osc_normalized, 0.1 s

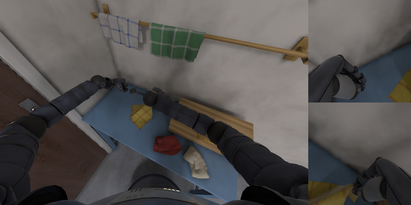R 599 4 148, 20 6 -98, 92 -36 17, 0, tips 15 36 126, 20 49 125, 4 48 125, -13 47 122, -27 49 110. L 675 195 147, 9 -18 -98, -92 35 -15, 0, tips 14 -43 123, 22 -52 126, 4 -50 125, -12 -51 121, -28 -53 110. Base. Head 0 52. Camera 125 0 720, 61 0 -79, 0 -100 0

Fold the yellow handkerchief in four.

[0.043, -0.016, 0.000, -0.001, -0.010, -0.011, 1.00, 0.000, 0.000, 0.000, 0.000, 0.000, 0.000, 0.000, 0.000, 0.000, 0.000, 0.000, 0.000, 0.000, 0.000, 0.000, 0.047, -0.023, -0.003, 0.007, -0.003, -0.018, 1.00, 0.000, 0.000, 0.000, 0.000, 0.000, 0.000, 0.000, 0.000, 0.000, 0.000, 0.000, 0.000, 0.000, 0.000, 0.000, 0.000, 0.000, 0.000, 0.000, 0.000]
